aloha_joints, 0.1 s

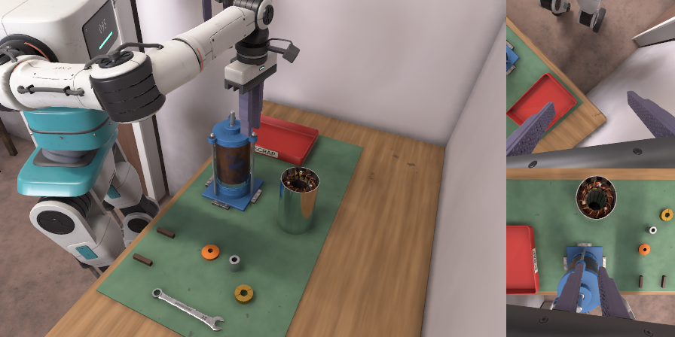R joints 105 31 -93 88 -78 96 92, 494 -147 253, 0 -1 -100, -56 -83 1, 26. L joints 135 57 -116 112 -64 94 -100, 393 274 302, 0 0 -100, -50 87 0, 128. Torso joints 385. Base. Camera 484 -860 737, 2 76 -65, 100 -1 2
[2.355, 0.993, -2.027, 1.948, -1.114, 1.634, -1.750, 1.00, 1.831, 0.549, -1.617, 1.541, -1.355, 1.672, 1.597, 0.21, 0.385, 0.000, 0.000, 0.000]

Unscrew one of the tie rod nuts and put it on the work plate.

[2.355, 0.993, -2.027, 1.947, -1.114, 1.634, -1.750, 1.00, 1.828, 0.488, -1.612, 1.478, -1.352, 1.673, 1.606, 0.21, 0.385, 0.000, 0.000, 0.000]
